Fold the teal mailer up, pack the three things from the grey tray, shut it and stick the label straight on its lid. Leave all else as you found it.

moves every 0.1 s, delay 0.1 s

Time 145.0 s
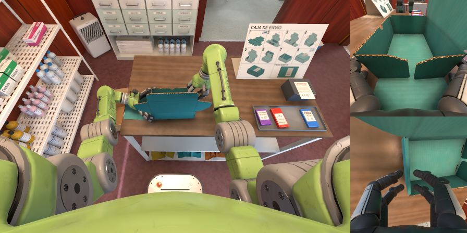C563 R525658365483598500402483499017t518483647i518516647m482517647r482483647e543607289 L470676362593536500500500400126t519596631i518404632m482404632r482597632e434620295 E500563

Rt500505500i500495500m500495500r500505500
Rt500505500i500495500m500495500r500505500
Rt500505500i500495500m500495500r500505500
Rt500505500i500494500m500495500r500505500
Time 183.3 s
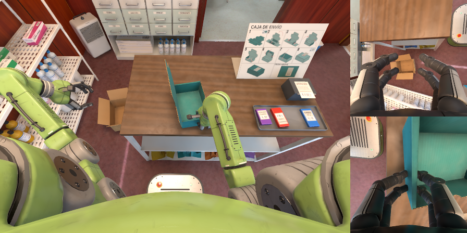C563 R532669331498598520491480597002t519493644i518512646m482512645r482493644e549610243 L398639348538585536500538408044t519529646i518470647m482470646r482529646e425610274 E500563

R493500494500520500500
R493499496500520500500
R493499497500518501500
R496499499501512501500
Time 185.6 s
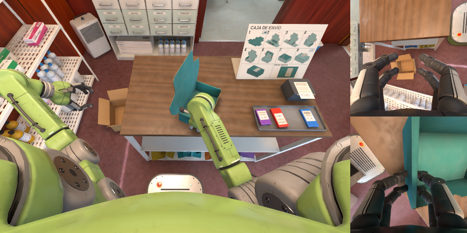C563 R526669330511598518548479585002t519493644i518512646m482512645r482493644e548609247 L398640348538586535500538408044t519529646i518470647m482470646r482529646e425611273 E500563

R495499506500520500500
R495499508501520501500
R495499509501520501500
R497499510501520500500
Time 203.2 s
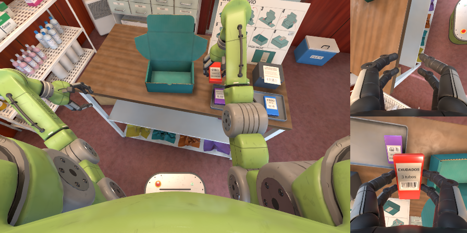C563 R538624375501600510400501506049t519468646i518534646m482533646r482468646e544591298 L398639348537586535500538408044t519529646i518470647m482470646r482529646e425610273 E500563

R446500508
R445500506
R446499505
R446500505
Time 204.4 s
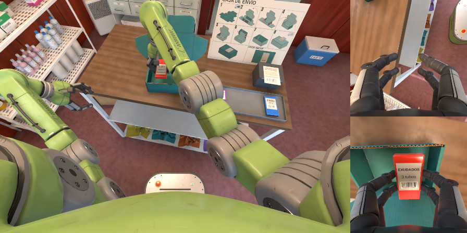C563 R482637388502600509400501505049t519468646i518534646m482533646r482468646e516583313 L398640348538586535500538408044t519529646i518470647m482470646r482529646e426611273 E500563

R503550503
R503541499
R502529499e502518498
R502514499e502511499
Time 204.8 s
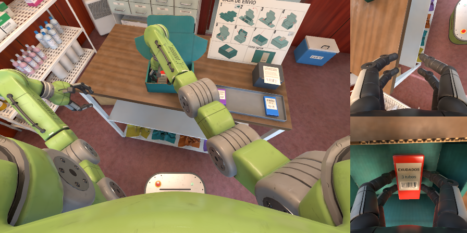C563 R482653389501599510400501505049t519468646i518534646m482533646r482468646e516590313 L398639348538586535500538408044t519529646i518470647m482470646r482529646e425611273 E500563

R502505499e501505500
hold
hold
R501499499500500500500
hold
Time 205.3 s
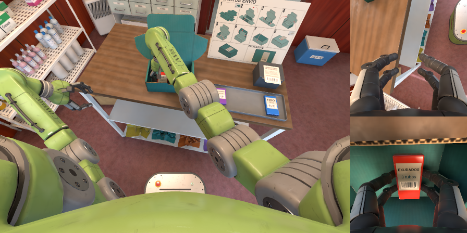C563 R482653389500599511400500505049t519468646i518533646m482533646r482468646e516591313 L398639348538586535500538408044t519529646i518470647m482470646r482529646e425611273 E500563

hold
hold
hold
Rt500511498i500483497m500483496r500516497
Rt500502500i500496500m500496500r500504500
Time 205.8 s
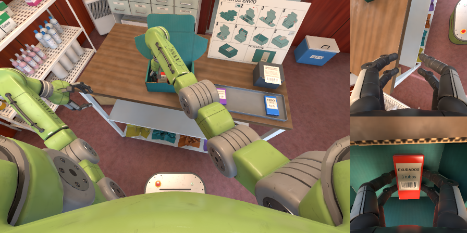C563 R482653389501599510400500505049t519468646i518534646m482533646r482468646e516591313 L398639348538586535500538408044t519529646i518470647m482470646r482529646e425610273 E500563

Rt500499500i500501500m500501500r500499500
R501500499t500499500i500501500m500501500
Rt500499500i500502500m500502500r500499500
Rt500498500i500503500m500502500r500498500
Rt500495500i500506501m500504500r500495500
Ri500506501
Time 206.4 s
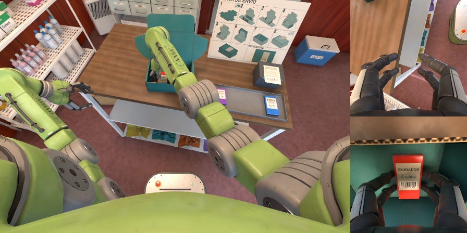C563 R482653389501599510400500505055t519464647i518535646m482536647r482464647e516591313 L398639348538586535500538408044t519529646i518470647m482470646r482529646e425610273 E500563

Ri500507501r500497500
Ri500507500r500499500
hold
Ri500505500
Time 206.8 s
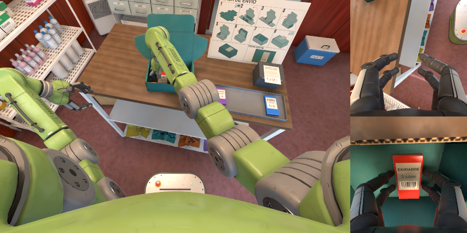C563 R482653389500599510400500505063t519461647i518540646m482539647r482461647e516591313 L398639348538586535500538408044t519529646i518470647m482470646r482529646e425610273 E500563

hold
hold
R501493499i500503501
R502474499
R502454499i500498500
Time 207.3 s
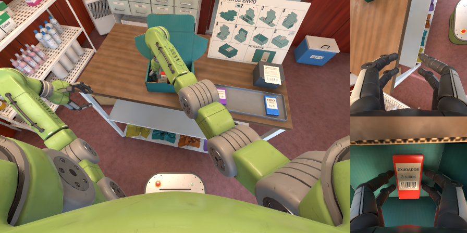C563 R482651389501599510400500505067t519461647i518544647m482539647r482461647e516589313 L398639348538586535500538408044t519529646i518470647m482470646r482529646e425610273 E500563

R502443498i500495500
R507445497
R522456494
R539472490
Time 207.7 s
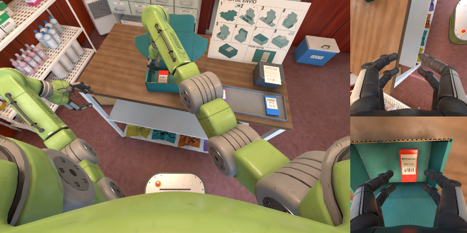C563 R484630389500599511400500505063t519461647i518540647m482539647r482461647e518580312 L398639348538586535500538408044t519529646i518470647m482470646r482529646e425610273 E500563

R552486488
R557493487
R559497486
R558497486499501499500
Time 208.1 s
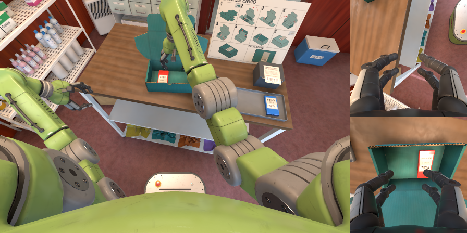C563 R504624384500599511400500505063t519461647i518540647m482539647r482461647e530584305 L398639348538586535500538408044t519529646i518470647m482470646r482529646e425610273 E500563

R558498486e527509486
R558498486e526508487
R559498485e526507487
R558497483499501500500t500497500i500503500m500504500r500497500e525505486
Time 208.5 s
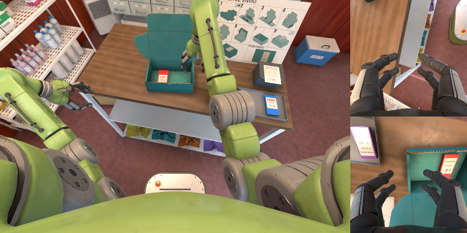C563 R527623379501599511400500506063t519461647i518539647m482539647r482461647e540587299 L398638348538586535500538408044t519529646i518470647m482470646r482529646e425610273 E500563

R556498478e523505482
R552500473499502499500m500503500r500497500e520508478
R545506465499503499500
R535517464
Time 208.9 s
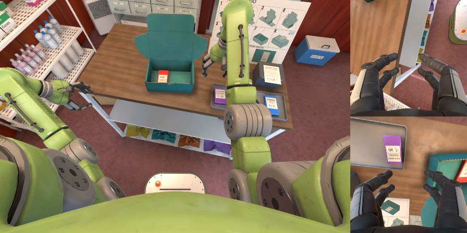C563 R548623370501599511400500508068t519458647i518542647m482542647r482458647e548591289 L398638348538586535500538408044t519529646i518470647m482470646r482529646e425610273 E500563

R521534475
R510543488
R503530496
R501511499
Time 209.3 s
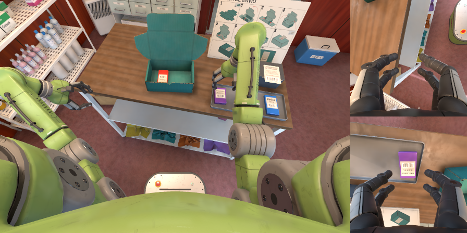C563 R556636361501599510400500509068t519458647i518542647m482542647r482458647e550600283 L398638348538586535500538408044t519529646i518470647m482470646r482529646e425610274 E500563

hold
R501499498500501500500
hold
Re500513504
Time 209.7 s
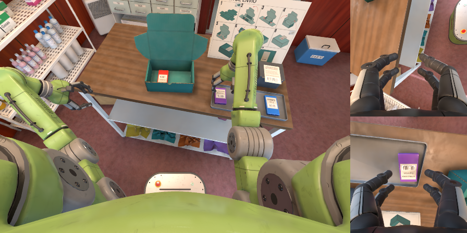C563 R556637361501599510400500510068t519458647i518542647m482542647r482458647e550600282 L398638348538586535500538408044t519529646i518470647m482470646r482529646e425610273 E500563

R500500499
hold
hold
R508508504504499495500
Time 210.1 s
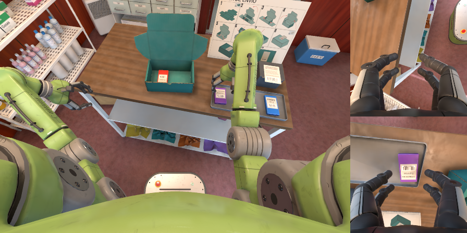C563 R556637361501599510400500510068t519458647i518542647m482542647r482458647e550602282 L398638348538586535500538408044t519529646i518470647m482470646r482529646e425610273 E500563

R514517508508499491500
R514520508507500492500
R510517505505500494500
R505515502
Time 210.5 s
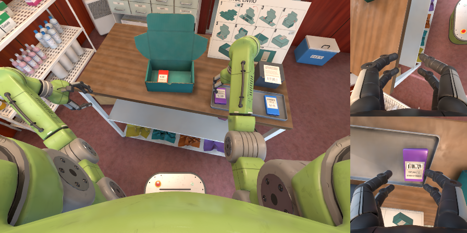C563 R561643364510598518401509509068t519458647i518542647m482542647r482458647e550610281 L398638348538586535500538408044t519529646i518470647m482470646r482529646e425610274 E500563

R502512500
R501507499501500500500
hold
hold
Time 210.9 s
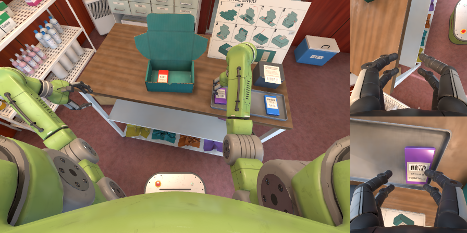C563 R561647365512597520401510509068t519458647i518542646m482542647r482458647e550612281 L398638348538586535500538408044t519529646i518470647m482470646r482529646e425610274 E500563

R501504499
hold
Ri500502501
hold
R503503498
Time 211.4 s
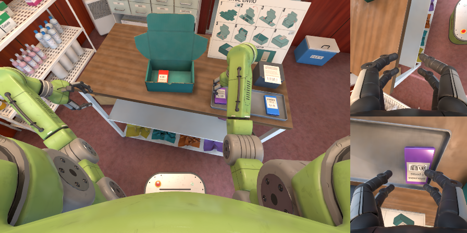C563 R561647365511597520401510509068t519458647i518542646m482542647r482458647e550612281 L398638348538586535500538408044t519529646i518470647m482470646r482529646e425610274 E500563

R506503498
R507503498i500502501
R508503498
R508503498i500498501
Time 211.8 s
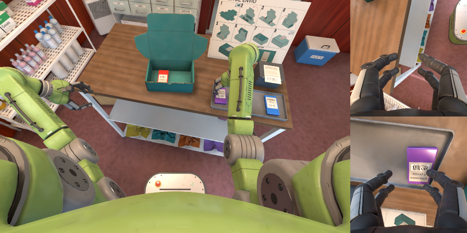C563 R563646365511597520401509509073t519458647i518547647m482542647r482458647e551612281 L398638348538586535500538408044t519529646i518470647m482470646r482529646e425610274 E500563

R508503498i500495501
R508503498i500494501
R508503498i500492500
Ri500492500
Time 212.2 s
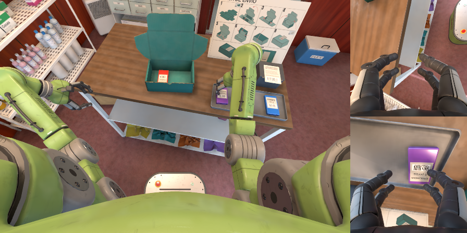C563 R566646365511597520401509509073t519458647i518547647m482542647r482458647e551612280 L398638348538586535500538408044t519529646i518470647m482470646r482529646e425610274 E500563

R503502498i500492500
R502502498i500493500
hold
R501499499500500500500
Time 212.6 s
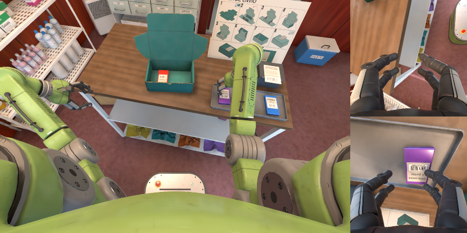C563 R566647365512597520401510509067t519458647i518541646m482542647r482458647e551612280 L398638348538586535500538408044t519529646i518470647m482470646r482529646e425610274 E500563

R498493497499500501500
R495485495497500502500i500499501
R491482491495500505500i500503500
R489483489493500508500i500504500
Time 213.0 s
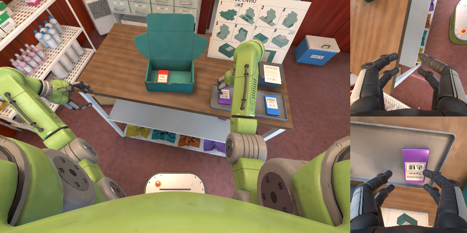C563 R564642363508598516401507509065t519458647i518539647m482542647r482458647e551608281 L398638348538586535500538408044t519529646i518470647m482470646r482529646e425610273 E500563

R491489491494501507500
hold
hold
hold
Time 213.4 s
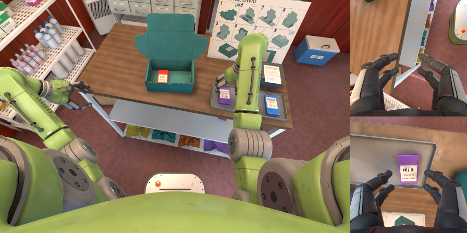C563 R561639360502599511400501510068t519458647i518542647m482542647r482458647e552604282 L398638348538586535500538408044t519529646i518470647m482470646r482529646e425610273 E500563

hold
hold
R501518497
R502535496
R502537496
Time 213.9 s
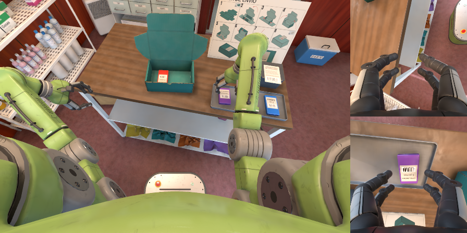C563 R561644360502599511400501510068t519458647i518542647m482542647r482458647e552608280 L398638348538586535500538408044t519529646i518470647m482470646r482529646e425610274 E500563

R501524498500500500500
R500513498
hold
Rt500505500i500495501m500495500r500505500
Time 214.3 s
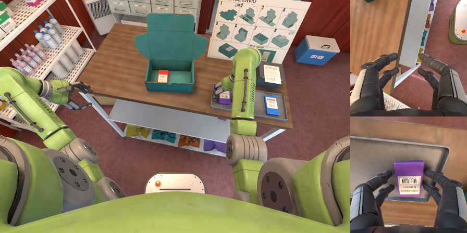C563 R562652360502599511400501510067t519458647i518541646m482542647r482458647e552611280 L398638348538586535500538408044t519529646i518470647m482470646r482529646e425610274 E500563

R501504499i500495501
Rt500505500i500495501m500495500r500505500
Rt500505500i500495501m500495500r500505500
Rt500505500m500495500r500505500
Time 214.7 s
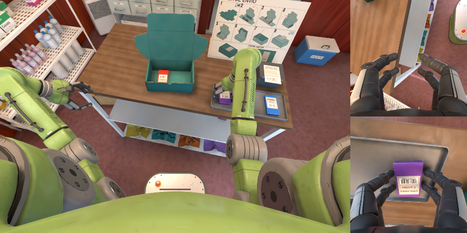C563 R562652360501599510400500510061t519463647i518540646m482537647r482463647e552611280 L398638348538586535500538408044t519529646i518470647m482470646r482529646e425610274 E500563

Rt500505500m500495500r500505500
Rt500500499m500500499r500500499
Rt500499500
Ri500500501
Rt500508499i500490500m500490499r500511499
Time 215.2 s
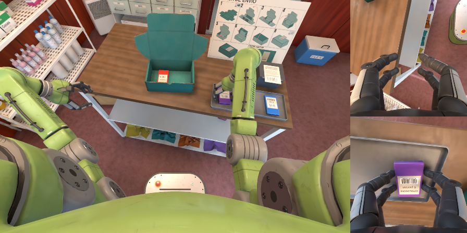C563 R562652360501599510400500510059t519464647i518540646m482537646r482464646e552611280 L398638348538586535500538408044t519529646i518470647m482470646r482529646e425610274 E500563

Rt500515497i500480497m500480497r500521496
Rt500519495i500472494m500473493r500527493
Rt500516496i500474495m500471493
Ri500475495
hold
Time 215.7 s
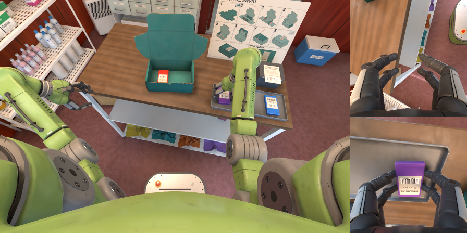C563 R562652360501599511400500510052t519469646i518537645m482536646r482468646e552611280 L398638348538586535500538408044t519529646i518470647m482470646r482529646e425610274 E500563

Rm500473493
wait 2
R502493498
R502475498
R501457499
R500450499
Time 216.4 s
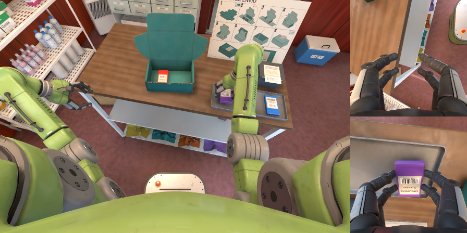C563 R562644359502599510400501510052t519469646i518537646m482536646r482468646e551606280 L398638348538586535500538408044t519529646i518470647m482470646r482529646e425610273 E500563

R500449499e501474512
R500449499
R501461500e501478510
R501480499
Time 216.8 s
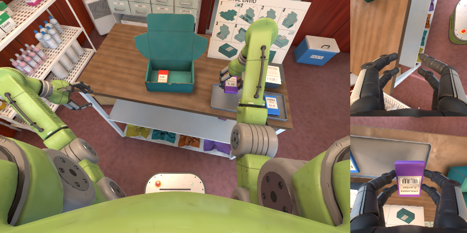C563 R562625360502599511400501510052t519469646i518537646m482536646r482468646e552596284 L398638348538586535500538408044t519529646i518470647m482470646r482529646e425610274 E500563

hold
R500499499
R500499499
R492499507
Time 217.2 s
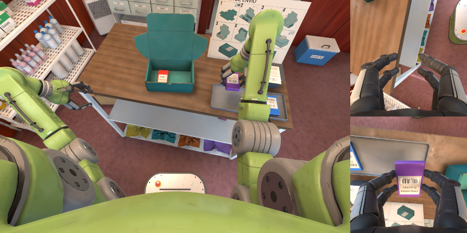C563 R562623360502599510400501510052t519469646i518537646m482536646r482468646e552595284 L398638348538586535500538408044t519529646i518470647m482470646r482529646e425610273 E500563

R477499522500498500500
R464499532500497500500
R457499532500497500500
R453499525501498500500e482487520 Le500501501
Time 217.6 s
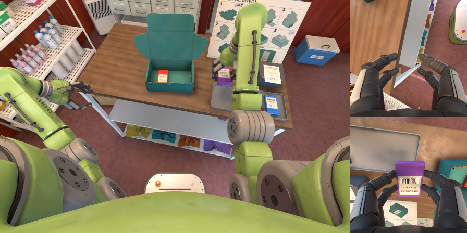C563 R549623370502600509400501507052t519469646i518537646m482536646r482468646e548592294 L398638348538586535500538408044t519529646i518470647m482470646r482529646e425610273 E500563

R449498518
R447499512
R446500508501499501500
R446500507
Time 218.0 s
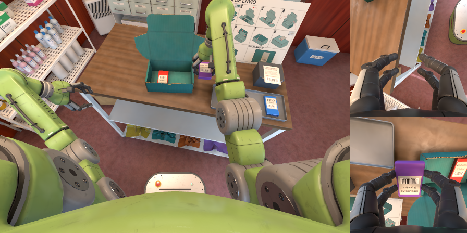C563 R528624377502600510400501506052t519469646i518537646m482536646r482468646e539589300 L398639348538586535500538408044t519529646i518470647m482470646r482529646e425611273 E500563

R446500507
R451505510501499500500
R458513516
R471525518
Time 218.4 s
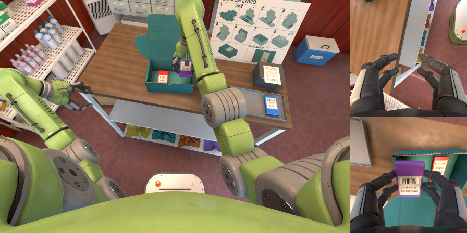C563 R507627382502600510400502505052t519469646i518537646m482536646r482468646e529586305 L398639348538586535500538408044t519529646i518470647m482470646r482529646e425611273 E500563

R487538516
R499547510
R503551504
R502545500e502528496
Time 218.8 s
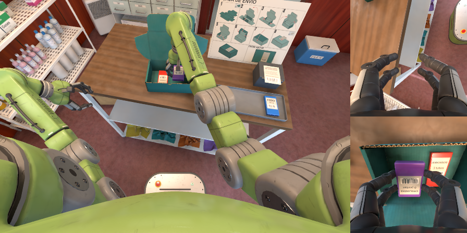C563 R504645387502600509400502505052t519469646i518537646m482536646r482468646e527594308 L398639348538586535500538408044t519529646i518470647m482470646r482529646e425611273 E500563

R502535498m500472493e502522496
R501521498e501514498
hold
Ri500477496
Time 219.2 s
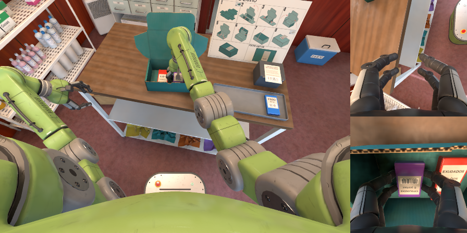C563 R504651387501599511400501504052t519468646i518536645m482535646r482467646e528597308 L398637348538586535500538408044t519529646i518470647m482470646r482529646e425610274 E500563

hold
hold
R501500500500500500500
hold
hold
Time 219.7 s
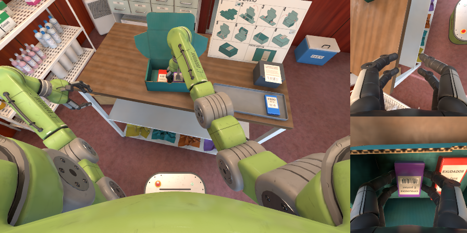C563 R503651387501599510400500504052t519468646i518537646m482535646r482467646e528597308 L398637348538586535500538408044t519529646i518470647m482470646r482529646e425610274 E500563

hold
hold
R501499499500500500500
hold
hold
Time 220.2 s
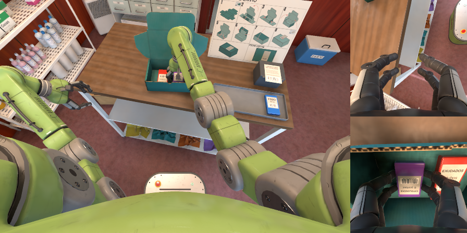C563 R503651387501599510400500504052t519468646i518537646m482535646r482467646e528597308 L398637348538586535500538408044t519529646i518470647m482470646r482529646e425610273 E500563

hold
Rt500513497i500481497m500478495r500521495
Rt500505499i500493499m500491499r500508499
Rt500499500i500501500m500501500r500499500
Rt500499500i500501500m500501500r500499500
Rt500499500i500502500m500501500r500499500
Rt500498500i500502500m500502500r500499500
Rt500494500i500505500m500505500r500495500
Rt500494500i500505500r500494500
